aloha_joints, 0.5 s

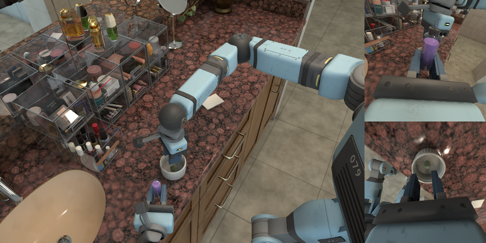R joints 78 41 -83 105 -100 89 -149, 579 -193 99, 5 3 -100, 53 -85 0, 27. L joints 41 19 -47 93 -67 43 -64, 599 -44 138, 3 -100 0, -100 -3 0, 22. Torso joints 271. Camera 487 326 842, 7 -66 -74, -100 -9 -2
[0.722, 0.330, -0.829, 1.616, -1.164, 0.755, -1.113, 0.23, 1.366, 0.717, -1.444, 1.834, -1.752, 1.555, -2.593, 0.29, 0.271]

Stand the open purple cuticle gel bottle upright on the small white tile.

[0.722, 0.330, -0.829, 1.615, -1.164, 0.755, -1.112, 0.00, 1.464, 0.701, -1.327, 1.938, -1.779, 1.510, -2.480, 0.52, 0.271]
